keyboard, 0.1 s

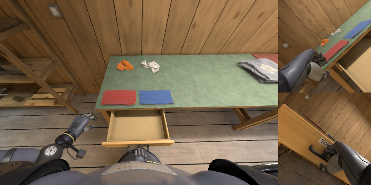R -9 761 71, -1 74 68, -2 -68 74, 27, tips 15 26 124, 21 68 126, 5 68 125, -13 68 121, -27 70 109. L -269 540 197, 10 91 41, -21 42 -88, 22, tips 15 -28 124, 21 -66 125, 4 -66 125, -13 -66 122, -28 -68 109. Base. Head 0 52. Camera 1453, 0 79 62, 100 0 0

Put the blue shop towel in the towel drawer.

R> d1 r4 s3 k3 x1 L> d1 w1 k1
